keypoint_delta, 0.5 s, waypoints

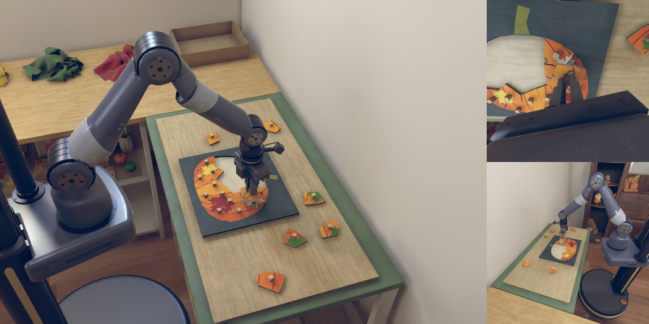R 20 1029 1007, 0 100 -1, 59 -1 -81, 11. Base. Camera 1915, 0 67 74, 100 0 0

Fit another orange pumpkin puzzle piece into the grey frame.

R517518588504500489495500510 B500500500
